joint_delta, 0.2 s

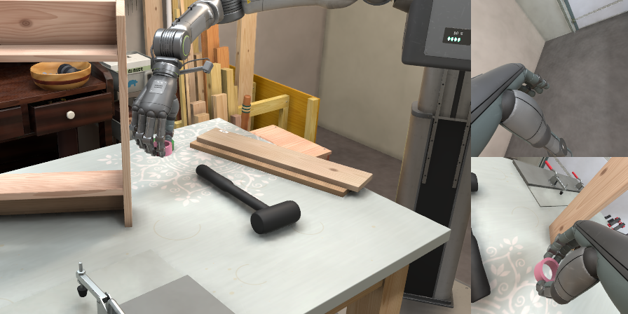R joints -8 78 91 79 -45 -2, 507 -704 99, 0 1 -100, 100 0 0, 39, tips 18 26 148, 25 83 149, 4 83 149, -15 77 145, -33 79 130. L joints 33 51 98 47 -90 15, 688 494 222, 0 0 -100, -100 0 0, 114, tips 18 13 147, 25 -124 148, 5 -124 149, -15 -125 145, -33 -123 122. Torso joints 811. Camera 1721 -225 675, -88 -22 -42, -26 97 4

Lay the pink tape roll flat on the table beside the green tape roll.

R441539408664557332485t500514497i500493498m500494498r500501500l500500500 L500500500500499500500
